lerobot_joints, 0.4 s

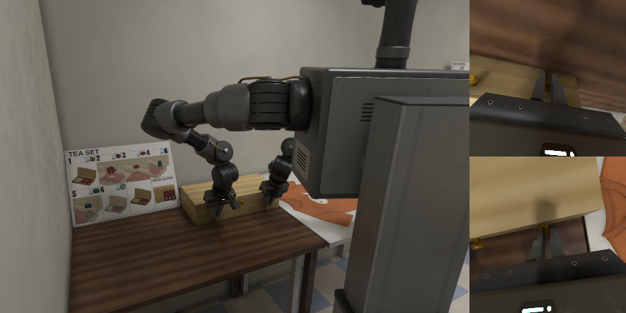R joints 65 -16 -97 58 -58 -38 132, 525 152 51, 38 15 -91, 38 -93 0, 12. L joints 75 52 -119 116 -51 -47 -12, 436 375 50, 34 15 -93, -39 92 1, 12. Torso joints 820. Base. Camera -596 386 619, 95 -7 -31, -7 -100 2
{"right_j1.pos": 64.6, "right_j2.pos": -16.2, "right_j3.pos": -97.0, "right_j4.pos": 58.0, "right_j5.pos": -58.0, "right_j6.pos": -38.4, "right_j7.pos": 131.5, "right_grip.pos": 11, "left_j1.pos": 75.0, "left_j2.pos": 52.1, "left_j3.pos": -118.8, "left_j4.pos": 115.7, "left_j5.pos": -51.4, "left_j6.pos": -46.8, "left_j7.pos": -11.7, "left_grip.pos": 11, "t1.pos": 819.8, "forward.pos": 0.0, "left.pos": 0.0, "turn_left.pos": 0.0}

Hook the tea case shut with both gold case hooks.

{"right_j1.pos": 64.5, "right_j2.pos": -16.8, "right_j3.pos": -97.0, "right_j4.pos": 57.5, "right_j5.pos": -58.0, "right_j6.pos": -38.5, "right_j7.pos": 131.5, "right_grip.pos": 30, "left_j1.pos": 74.9, "left_j2.pos": 52.1, "left_j3.pos": -118.6, "left_j4.pos": 115.6, "left_j5.pos": -50.8, "left_j6.pos": -46.7, "left_j7.pos": -12.1, "left_grip.pos": 31, "t1.pos": 819.7, "forward.pos": 0.1, "left.pos": 0.1, "turn_left.pos": 0.0}
